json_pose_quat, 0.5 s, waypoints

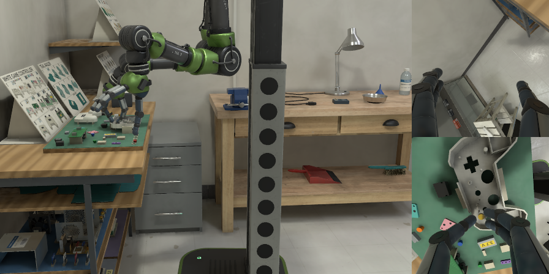R 488 -91 70, 0 0 -100, -99 10 0, 13, tips 0 -16 146, 12 14 147, -12 15 147. L 346 470 195, 43 40 -81, -60 -54 -59, 126, tips 0 75 145, 12 -74 147, -12 -74 147. Base. Camera 48 1718 474, 4 -97 -26, -100 -3 -1
{"right": {"position": [0.488, -0.091, 0.070], "rotation": [0.001, 0.669, -0.743, -0.001], "gripper": 0.013, "thumb": [0.000, -0.016, 0.146], "index": [0.012, 0.014, 0.147], "middle": [-0.012, 0.015, 0.147]}, "left": {"position": [0.346, 0.470, 0.195], "rotation": [0.285, -0.869, 0.387, -0.121], "gripper": 0.126, "thumb": [0.000, 0.075, 0.145], "index": [0.012, -0.074, 0.147], "middle": [-0.012, -0.074, 0.147]}, "base": [0.000, 0.000, 0.000]}

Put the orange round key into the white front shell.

{"right": {"position": [0.488, -0.091, 0.087], "thumb": [0.000, -0.015, 0.146], "index": [0.012, 0.014, 0.146]}}
